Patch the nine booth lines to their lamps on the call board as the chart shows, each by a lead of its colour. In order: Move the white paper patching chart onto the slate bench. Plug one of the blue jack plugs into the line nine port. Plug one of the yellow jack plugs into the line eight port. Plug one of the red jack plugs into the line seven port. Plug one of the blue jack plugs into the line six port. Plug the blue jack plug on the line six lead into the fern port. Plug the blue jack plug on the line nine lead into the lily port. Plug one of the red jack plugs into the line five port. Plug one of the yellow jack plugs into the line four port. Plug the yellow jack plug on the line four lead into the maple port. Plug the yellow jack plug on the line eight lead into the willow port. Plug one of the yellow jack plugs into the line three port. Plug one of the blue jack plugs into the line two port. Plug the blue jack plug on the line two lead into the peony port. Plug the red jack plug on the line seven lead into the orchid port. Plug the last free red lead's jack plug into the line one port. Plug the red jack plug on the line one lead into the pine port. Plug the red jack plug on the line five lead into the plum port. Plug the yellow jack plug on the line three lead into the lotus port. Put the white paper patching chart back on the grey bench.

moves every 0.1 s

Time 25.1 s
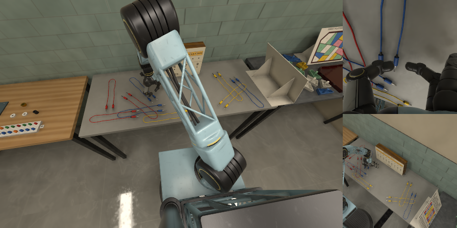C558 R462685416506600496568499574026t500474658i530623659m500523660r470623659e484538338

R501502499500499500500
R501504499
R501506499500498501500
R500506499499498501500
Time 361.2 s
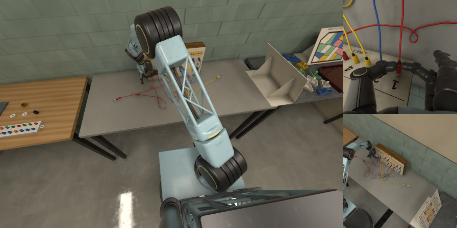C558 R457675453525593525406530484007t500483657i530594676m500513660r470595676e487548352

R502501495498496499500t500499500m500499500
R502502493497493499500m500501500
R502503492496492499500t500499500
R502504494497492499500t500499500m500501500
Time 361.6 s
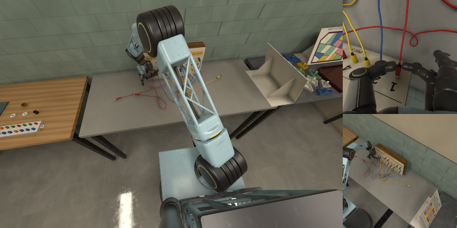C558 R457676451525594523408530475010t500481657i530594676m500514660r470595676e489547352

R501502497t500497500i500502499m500504500r500502499
Rt500495500
hold
Rt500498500i500510495m500503500r500510495
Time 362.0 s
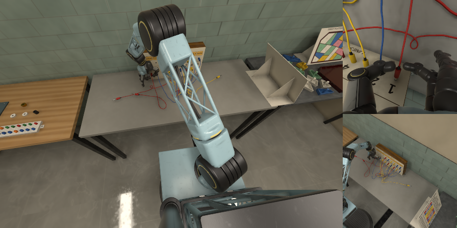C558 R458676450524594523409530471017t500477657i530596676m500517660r470596675e490547352

Rt500504501i500529481m500498500r500529482
Rt500507501m500495500
R500500500t500506501
Rt500505500m500495500
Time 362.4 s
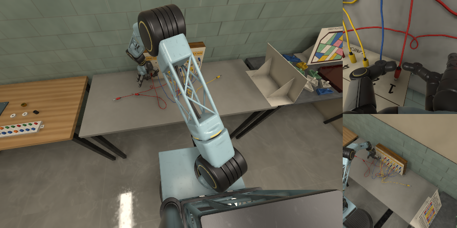C558 R458676450524594523409530471010t500481658i530623659m500514660r470623658e490547352

Rt500499500m500495500
Rm500495500
Rt500500499m500499499
Rt500506497i500497503m500492495r500498502
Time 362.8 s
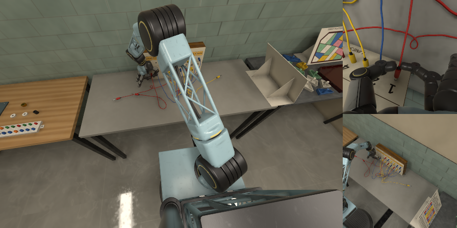C558 R457676450524594523409530471007t500480658i530624657m500511661r470625657e490547352

Rt500513494i500493506m500483489r500495505
Rt500516491m500478485r500492507
Rt500515492i500492506m500480487r500492507
Ri500492506m500481488r500492506
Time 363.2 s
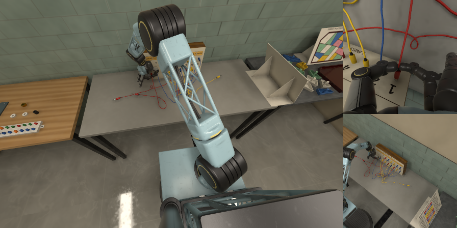C558 R458676450524594523409530472000t500484656i530618663m500507658r470618663e490547352

Ri500492506r500491506
R500499501i500492505r500493505
R500499502500500500500i500492505r500492505
R499500504t500514493i500492505r500492505
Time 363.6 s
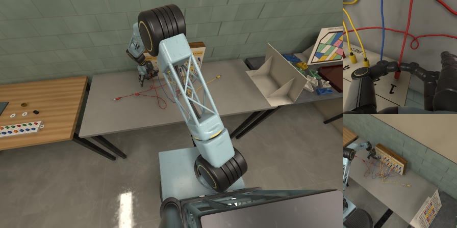C558 R458676450524594523409530472000t500485656i530608670m500507658r470609669e490547352

R498500506500501500500i500492505m500480488r500494503
R498500507i500493504r500495503
R499499508500501500500r500496502
R499499509500501500500r500495502
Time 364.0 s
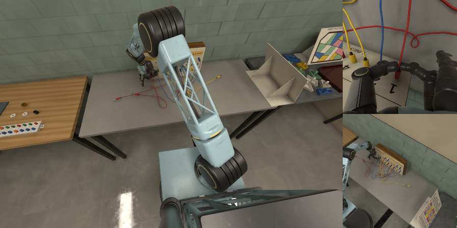C558 R458676452525594523408530474000t500485656i530600675m500508658r470602674e489548353

R499499511
R498499512500500500500i500498501r500497501
R499500511500501500500m500479487r500496501
R499499510
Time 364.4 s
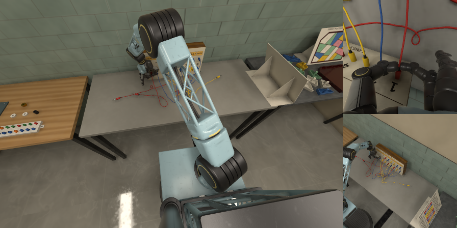C558 R457677454525594523408530476000t500486657i530598675m500508658r470597675e489550354

R499499510500501500500
R499499512501501500500
R499499514501501501500
R499499516501501501500
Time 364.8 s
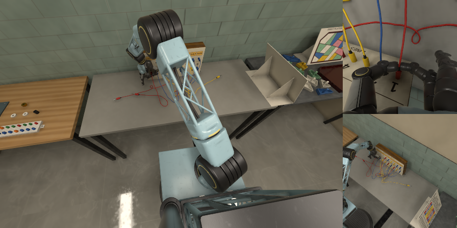C558 R457677455525594523407530478000t500486656i530598676m500508658r470594676e488551355

R500501501500500500500
R499501501499499499500
hold
hold
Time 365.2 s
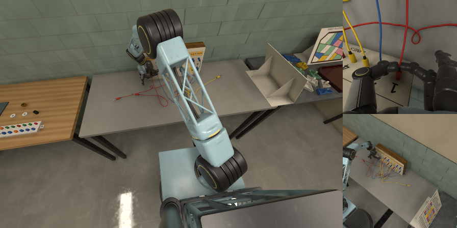C558 R457677454526594524407531479000t500487656i530598676m500507658r470594676e488550354

hold
R500500502t500512494m500480487r500501500
R499500501t500506497i500508496m500489493r500509496
R500500501t500495501i500516491m500505499r500523488
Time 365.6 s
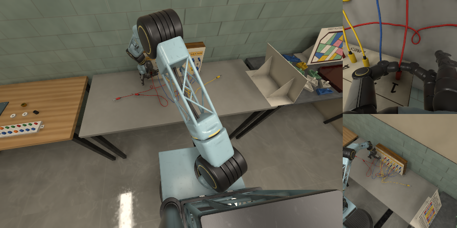C558 R458677454526594524407531478000t500486656i530599675m500507658r470596675e488550354

Rt500488503i500524484m500515501r500522487
Rt500487504i500519485m500517502r500516489
R500499500t500487504i500512490m500514502r500507494
R499493496499499500500t500489503i500506494m500506501r500507494
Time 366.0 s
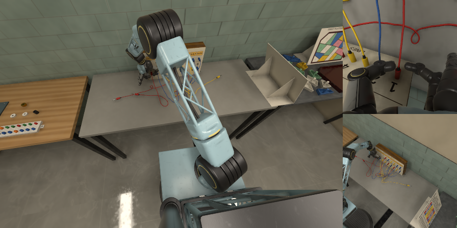C558 R457677454526594523407531478023t500476658i530621660m500523660r470614666e488550354

R497487490499497501500t500492502m500501500
R492485483499491502500t500499499r500506495
R488490479498484503500t500503498
R484501476496476505500
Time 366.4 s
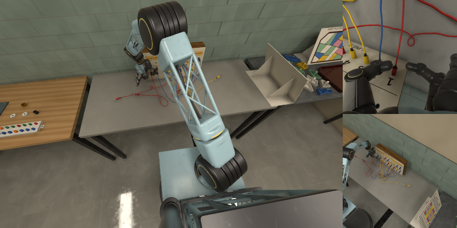C558 R454672448521595525410528466030t500471659i530624657m500524660r470618663e491544350

R481510474494469506500t500503499r500505496
R477512469492465506500t500502500r500505496
R474511466491464506500r500505496
R473509464489464505500r500504496
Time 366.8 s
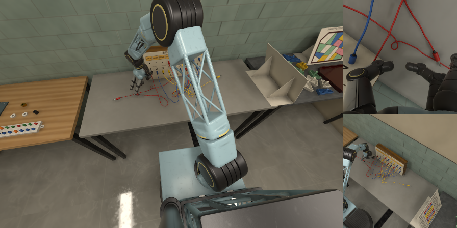C558 R444676436503598521435517426027t500474658i530624657m500524660r470622659e502539351

R474509464488465504500
R475507466488466503500r500503497
R477505469488468502500r500503497
R481505476490473501500
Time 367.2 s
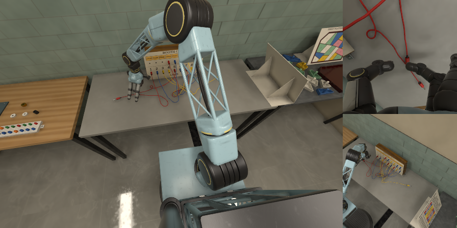C558 R433679421493600504478502402027t500474658i530624657m500524660r470621660e510543359

R487508483492479500500
R492512489495487500500
R497514494497494500500r500503497
R499511498499498500500
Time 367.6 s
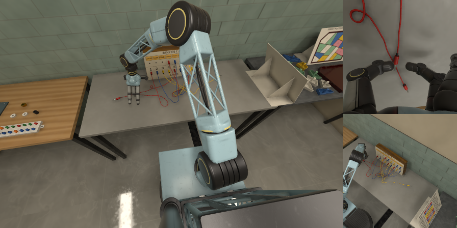C558 R429684416494600495499495400027t500474658i530624657m500524660r470620661e511549364

R499505500
R500501500r500503497
hold
Rr500503497
